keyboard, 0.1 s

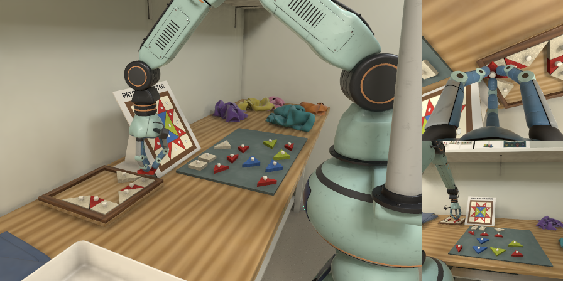R -171 337 764, 1 100 1, -98 1 -18, 15, tips 0 -14 146, 14 8 146, -14 9 147. Base. Camera 419, 0 33 95, 100 -1 0

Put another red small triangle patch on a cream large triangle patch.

> a17 f2 w4 e3 x15
